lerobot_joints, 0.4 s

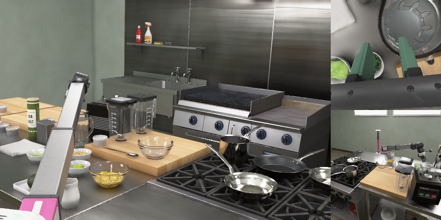R joints 47 107 372 408 17 -83 -36, 882 -949 210, 49 -9 -87, -17 -99 1, 38. Camera -754 359 655, 60 -77 -21, -79 -62 3
{"j1.pos": 47.5, "j2.pos": 107.0, "j3.pos": 372.5, "j4.pos": 408.0, "j5.pos": 17.2, "j6.pos": -82.7, "j7.pos": -36.3, "grip.pos": 41}

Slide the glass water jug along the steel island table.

{"j1.pos": 47.2, "j2.pos": 106.9, "j3.pos": 379.5, "j4.pos": 407.4, "j5.pos": 15.6, "j6.pos": -82.8, "j7.pos": -40.9, "grip.pos": 41}
